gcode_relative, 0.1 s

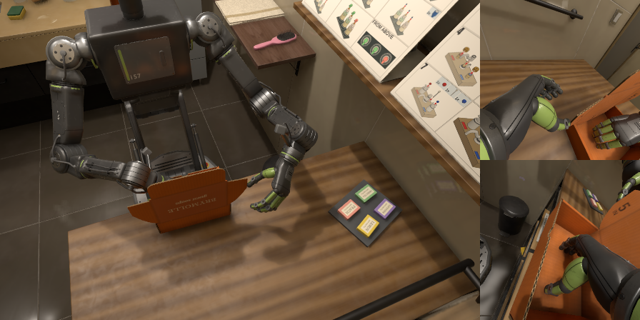R 447 -8 836, 2 1 -100, 21 98 1, 86, tips 17 -5 124, 21 96 126, 3 96 124, -13 98 122, -28 98 106. L 581 180 981, -14 -78 -61, -99 16 1, 57, tips 11 -9 124, 21 -82 126, 4 -82 126, -13 -82 122, -28 -85 109. Base. Camera 963 -27 1734, -55 23 -81, 35 93 3

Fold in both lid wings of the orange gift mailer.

T1 G91 G1 X-0.4 Y0.2 Z0.2 A0.0 B0.0 C0.0 S83.8
T2 G91 G1 X-16.2 Y-5.4 Z-0.5 A0.0 B0.0 C0.0 S54.8
T2 M100 (thumb) 0.5 -1.1 -0.4
